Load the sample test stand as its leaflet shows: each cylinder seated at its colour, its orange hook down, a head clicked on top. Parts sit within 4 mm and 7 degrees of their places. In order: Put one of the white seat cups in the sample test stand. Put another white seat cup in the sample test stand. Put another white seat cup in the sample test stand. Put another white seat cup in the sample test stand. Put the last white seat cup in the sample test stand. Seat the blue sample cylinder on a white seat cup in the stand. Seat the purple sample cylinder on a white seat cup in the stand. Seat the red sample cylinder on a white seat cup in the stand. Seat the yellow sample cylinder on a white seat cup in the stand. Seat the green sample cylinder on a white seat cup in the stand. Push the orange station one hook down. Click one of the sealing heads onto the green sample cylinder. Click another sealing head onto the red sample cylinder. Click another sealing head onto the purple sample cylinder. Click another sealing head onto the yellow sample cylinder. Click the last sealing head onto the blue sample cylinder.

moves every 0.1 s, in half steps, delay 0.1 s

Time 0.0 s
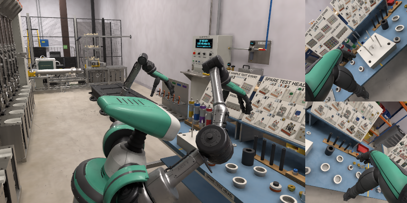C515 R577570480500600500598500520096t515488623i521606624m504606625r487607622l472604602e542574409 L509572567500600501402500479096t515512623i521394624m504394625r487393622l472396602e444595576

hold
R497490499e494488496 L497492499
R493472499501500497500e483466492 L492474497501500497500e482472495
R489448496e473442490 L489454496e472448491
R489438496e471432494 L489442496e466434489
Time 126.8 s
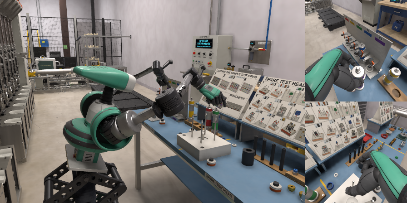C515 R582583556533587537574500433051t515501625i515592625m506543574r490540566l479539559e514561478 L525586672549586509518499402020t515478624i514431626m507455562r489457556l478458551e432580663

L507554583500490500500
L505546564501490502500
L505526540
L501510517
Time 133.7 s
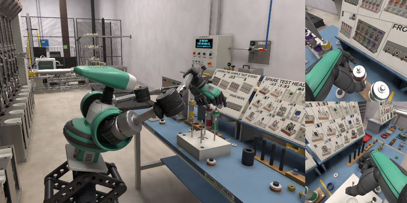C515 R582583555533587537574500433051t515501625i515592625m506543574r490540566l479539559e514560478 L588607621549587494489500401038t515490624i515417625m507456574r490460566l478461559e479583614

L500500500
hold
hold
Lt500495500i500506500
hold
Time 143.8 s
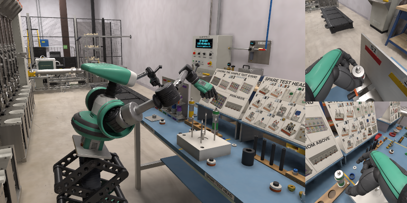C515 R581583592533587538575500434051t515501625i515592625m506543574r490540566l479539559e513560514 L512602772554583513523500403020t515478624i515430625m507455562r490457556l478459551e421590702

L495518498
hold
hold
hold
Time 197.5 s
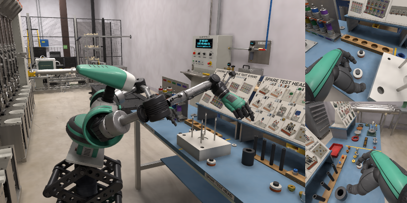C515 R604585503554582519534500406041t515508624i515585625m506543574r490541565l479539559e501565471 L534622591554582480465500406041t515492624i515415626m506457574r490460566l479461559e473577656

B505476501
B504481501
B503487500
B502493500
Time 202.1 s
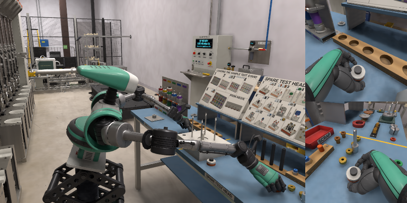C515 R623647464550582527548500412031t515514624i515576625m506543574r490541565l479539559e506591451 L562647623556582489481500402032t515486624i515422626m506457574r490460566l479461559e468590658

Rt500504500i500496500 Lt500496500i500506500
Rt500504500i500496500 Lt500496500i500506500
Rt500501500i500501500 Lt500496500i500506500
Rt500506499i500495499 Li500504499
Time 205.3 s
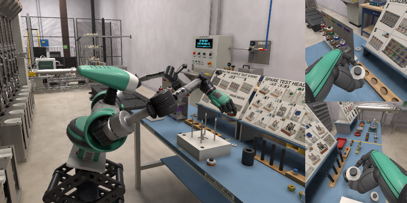C515 R593585530554582520534500406024t515519624i515572625m506545563r490542556l478542551e507561479 L552584632557582500500500400024t515481624i515428625m506455562r490458556l478458551e461569657

hold
hold
hold
B500502501
B499507502
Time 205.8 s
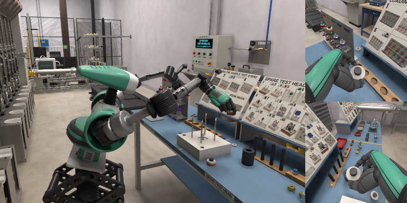C515 R593585530554582520534500406024t515519624i515572625m506545563r490542556l478542551e507560479 L552584632557582500500500400024t515481624i515428625m506455562r490458556l478458551e461570658

B498514505
B496522508
B495530510
B494538512
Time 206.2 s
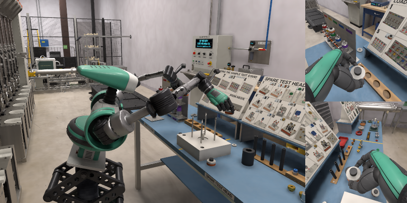C515 R591585541553582521536500407024t515519624i515572625m506545563r490542556l478542551e506561488 L547584643557582501502500400024t515481624i515428625m506455562r490458556l478458551e456569666

B493544515
B491549517
B490554519
B490559520
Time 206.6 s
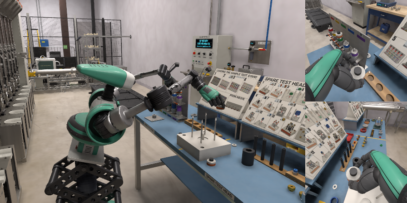C515 R585585564553582523540500408024t515519624i515572625m506545563r490542556l478542551e501561511 L538585663557582503506500400024t515481624i515428625m506455562r490458556l478458551e443570686

B489562521
B489564522
B488565522
B489565522
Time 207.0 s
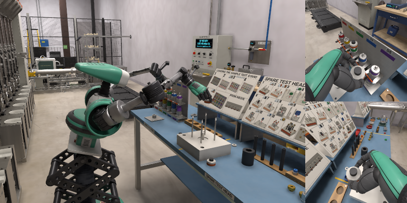C515 R574585598551582526545500411024t515519624i515572625m506545563r490542556l478542551e494560541 L521584695557582507512500401024t515481624i515428625m506455562r490458556l478458551e425569712

B488564522
B489562521
B490559520
B491554519
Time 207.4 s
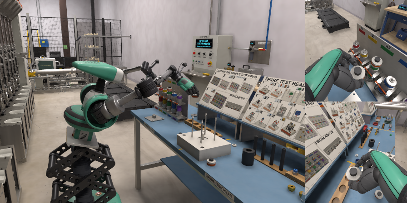C515 R561585632550582529550500414024t515519624i515572625m506545563r490542556l478542551e485561569 L502585725556582510517500402024t515481624i515428625m506455562r490458556l478458551e406570736

Rt503517497 B491549517
B492544514
B494538512
B495530511
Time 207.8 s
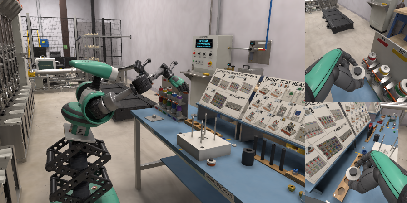C515 R550585657548582531554500416024t516519624i515572625m506545563r490542556l478542551e477560589 L487584747556582512522500402024t515481624i515428625m506455562r490458556l478458551e392570753

B497522508
B498514505
hold
hold
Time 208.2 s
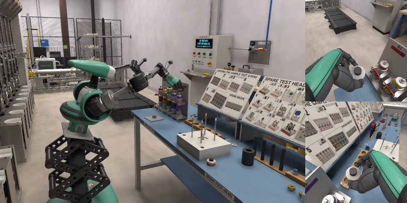C515 R545585668548582532556500417024t516519624i515572625m506545563r490542556l478542551e474561597 L480585757556582513524499403024t515481624i515428625m506455562r490458556l478458551e386570759

hold
hold
hold
Rt500517497i502483496
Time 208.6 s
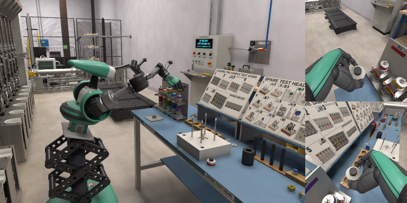C515 R546585667548582532556500417024t516519624i515572625m506545563r490542556l478542551e474561596 L481584756556582514524500403024t515481624i515428625m506455562r490458556l478458551e386570759

hold
hold
hold
hold
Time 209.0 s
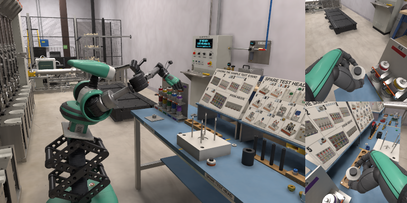C515 R546585667548582532556500417024t515519624i515572625m506545563r490542556l478542551e474561596 L481584756556582513524500403024t515481624i515428625m506455562r490458556l478458551e386570759

hold
L515498509
L533498520
L553498533
L561498538t503482496r499499500
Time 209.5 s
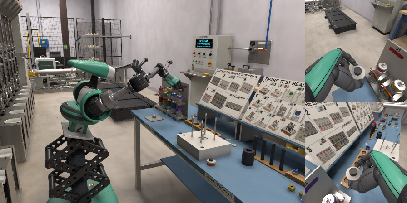C515 R545585667548582532556500417024t515519624i515572625m506545563r490542556l478542551e474560596 L486584760555582513524500403024t515481624i515428625m506455562r490458556l478458551e390570757

L554496532
L539496524
L521496512501502497500
Le501494497
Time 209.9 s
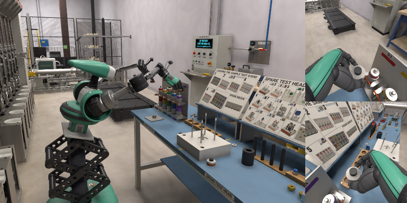C515 R546585667548582532556500417024t515519624i515572625m506545563r490542556l478542551e474560596 L495584765555582513524500403024t517481624i515428626m506455562r489457556l478458551e396570755

hold
hold
Lt500482496
L509502505t501474493i503526492m500500501
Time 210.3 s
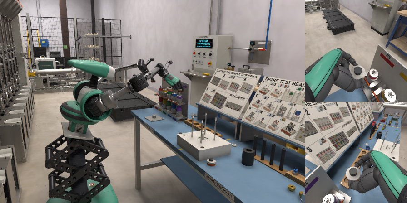C515 R546585667548582532556500417024t515519624i515572625m506545563r490542556l478542551e474560596 L495584766556582513523500403024t516481624i515428626m506455562r489457556l478458551e395569755

L527508510t501470492i504530490
L550514517t502469491i504531489
L570520523
L571524525
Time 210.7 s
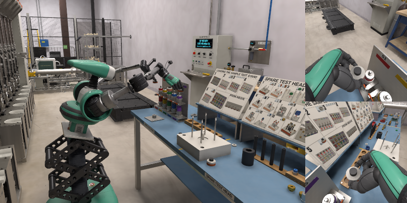C515 R545585667548582532556500417024t515519624i515572625m506545563r490542556l478542551e474560596 L504586769556582513523500403024t516481624i514429625m506455563r489457556l478458551e402570752

L558528520
L534526513
L514524507e509506496
L503522501e497504503
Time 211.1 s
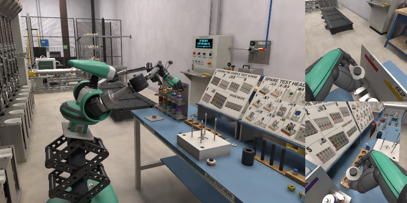C515 R546585667548582532556500417024t515519624i515572625m506545563r490542556l478542551e474560596 L512592772556582513523500403023t516481624i514429625m506455563r489457556l478458551e409573748

L497522499e496506506
L498526501e496508506
L500530500
L500526500t499469491m500500499
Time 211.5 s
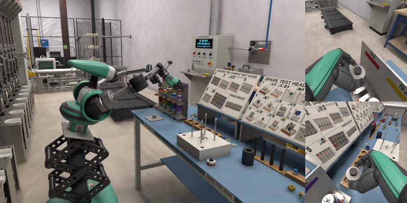C515 R545585667548582532556500417024t515519624i515572625m506545563r490542556l478542551e474561596 L512595772557581514523500403023t519481624i514429625m506455563r489457556l478458551e408573749

L501524502
L501512502t497469491
L503504501
L502498499
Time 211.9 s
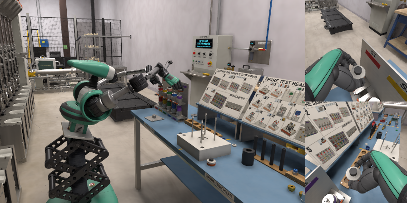C515 R545585667548582532556500417024t515519624i515572625m506545563r490542556l478542551e474561596 L512596772556581514523500403023t517481624i514429625m506455562r489457556l478458551e408574750

L500492500
L498488501498500501500
hold
hold
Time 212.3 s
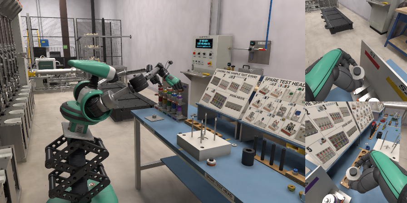C515 R546585667548582532556500417024t515519624i515572625m506545563r490542556l478542551e474561596 L512595772556582513523500403023t512481624i514429625m506455562r489457556l478458551e408573749

hold
hold
hold
R482500519 L499500498t503476494i504523493
R463498539 L499504498t501492499i502508499
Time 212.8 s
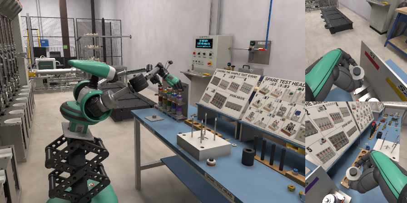C515 R544585669548582532556500417024t515519624i515572625m506545563r490543556l478542551e474560597 L512595772556582513523500403024t512481624i514429625m506455562r489457556l478458551e408573749

R442498564 Lt500501500i500499500
R433498575500502500500 Lt500501500
R440500570 Lt500501500i499499500
R455500551 L497498499t500502500i500499500
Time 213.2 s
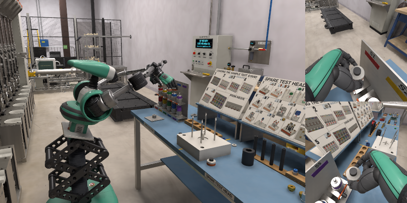C515 R532585683548582532555500417024t515519624i515572625m506545563r490543556l478542551e472559608 L512595772556582513523500403027t512483624i514426625m506455562r489457556l478458551e408573749

R476500524 L489478494t500505500i500495500m500500502r500501501l500501501
L474454488t502509500i501488500m500501506r500500503l500500503
L448442473500502500500m500501509r500500504l501502505
L429450456500506500500m500501507r500501503l500501503e444478526
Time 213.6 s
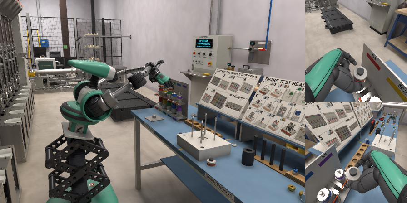C515 R530585685548582532555500417024t515519624i515572625m506545563r490543556l478542551e471559610 L505587768556582513522500402041t514491624i515415626m506457570r490458560l478460555e404571751

R498498501 L432484432500518500500t501501500i500499500m500500505r501503504l501502505e436492534
L449518413501530502500t501500500m500500503r500502504e446506531
L466542401501538502500r500501505e460518527
L473552398499540503500r500500502e466518522
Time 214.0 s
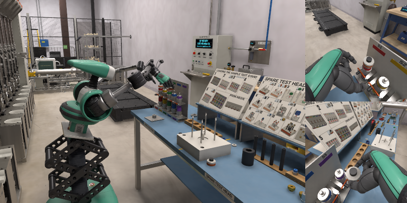C515 R530585685548582532555500417024t515519624i515572625m506545563r490543556l478542551e471559610 L496589753558582504506501400041t515492624i515415626m506457573r490460564l479461559e394571757

L475552397498542501500m500500501r500500502l500500501
L476550399498542501500
L476552399498542501500
L477552398498540501500
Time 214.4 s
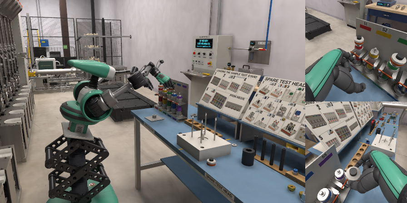C515 R530585685548582532555500417024t515519624i515572625m506545563r490543556l478542551e471559610 L491601730556582485474500403041t515492624i515415626m506457574r490460566l478461560e389575760

L478552400500540500500e494516507
L480548404500540500500e499510503
L481540421500532500500
L484530441499524503500
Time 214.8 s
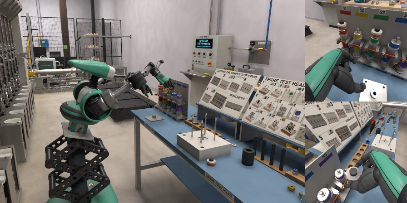C515 R530585685548582532555500417024t515519624i515572625m506545563r490543556l478542551e471559610 L488609713551582474454501411041t515492624i515415626m506457574r490460566l478461560e389578761

L492516468
L499504487498506501500
hold
hold
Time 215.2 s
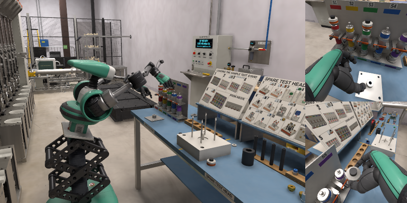C515 R530585685548582532555500417024t515519624i515572625m506545563r490543556l478542551e471559610 L487611709549582470448500414041t515492624i515415626m506457574r490460566l478461560e389579761

hold
R524506509t503525493i503475492
R550512519t504529492i504471491
R574522527t504531491i504470490
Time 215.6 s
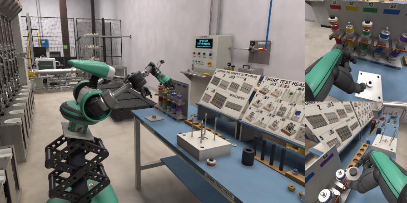C515 R535586686548582532555500417023t515520624i516572625m506545563r490543556l478542551e471560614 L487611709549582470448499414041t515492624i515415626m506457574r490460566l478461560e389579761

R578528530
R559530523t503531491
R530530513
R510528502
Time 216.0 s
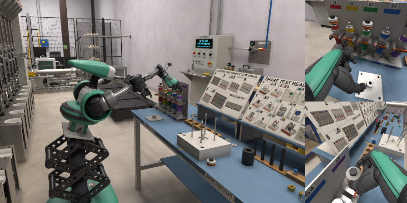C515 R546592691547582532555500417023t516520624i515571625m506545563r490543556l478542551e470567623 L487611709549582470448499414041t515492624i515415626m506457574r490460566l478461560e389579761

R502528499
R500530500
R501530502
R501526502t499531491
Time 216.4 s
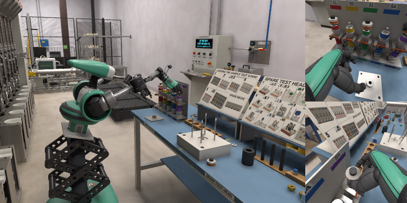C515 R546596691549581532555500417023t519520624i515571625m506545563r490543556l478542551e472568622 L486611709549582470448500414041t515492624i515415626m506457574r490460566l478461560e389579761

hold
R503510501
R503502501t497531491
R503496501
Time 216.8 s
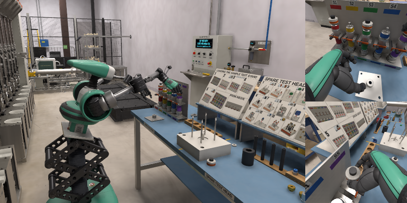C515 R546596691548582532555500417023t517520624i515571625m506545563r490543556l478542551e472568622 L487611709549582470448499414041t515492624i515415626m506457574r490460566l478461560e389579761

R501490502
R500490500
hold
hold
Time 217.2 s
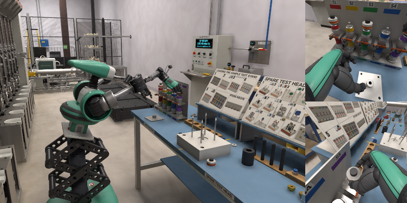C515 R547595691548582532555500417023t513520624i514572625m506545563r490543556l478542551e471568622 L487611709549582470448499414041t515492624i515415626m506457574r490460566l478461560e389579761

hold
hold
R497500499t502516497i502484496
R497504499t501500500i500499500
Rt500499500i500501500
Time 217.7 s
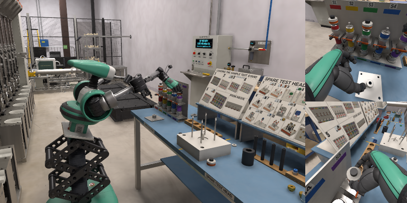C515 R547595691548582532555500417024t512519624i514572625m506545563r490543556l478542551e471568622 L487611709549582470448499414041t515492624i515415626m506457574r490460566l478461560e389579761

Rt500499500i500502500
Rt500499500i500502500
R497498499t500498500i500502500
R489478494t501492500i500508500m500499504r500500503l501498502
